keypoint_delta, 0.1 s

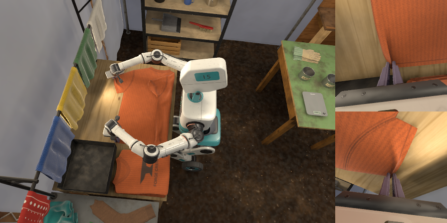R -342 1486 1057, -20 90 38, -89 -1 -45, 9. L -267 1489 525, -1 100 0, 100 1 -8, 10. Base. Camera 2304, 5 89 45, 100 -6 0

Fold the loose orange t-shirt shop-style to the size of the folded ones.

R502507502498500498506500502 L502505500498500500507500499
